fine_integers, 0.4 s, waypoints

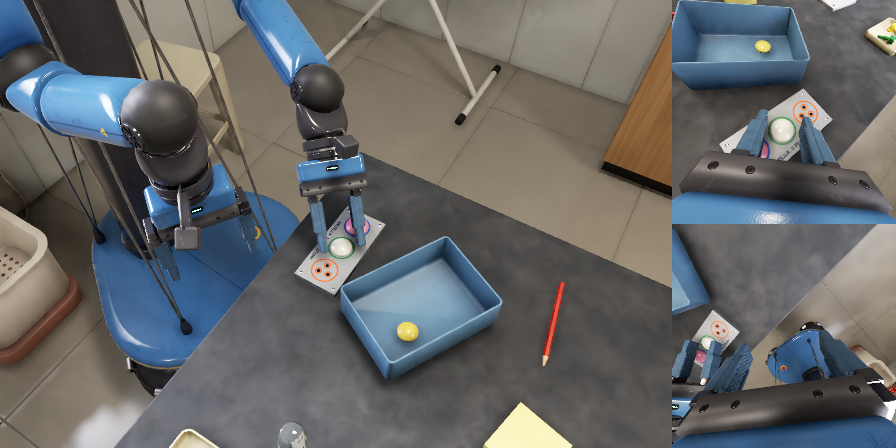R 441 -223 912, 9 0 -100, -51 -86 -5, 94. L 529 -59 829, 56 -50 -66, -66 -75 0, 46. Camera 834 -479 1543, -37 49 -79, 80 60 0
44110,-22327,91156,-30049,8254,-1388,9400,52867,-5872,82855,24519,-9284,11108,4553

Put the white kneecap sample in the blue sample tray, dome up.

44091,-22275,91171,-30051,8251,-1392,9400,52869,-5873,82839,24523,-9285,11105,2253
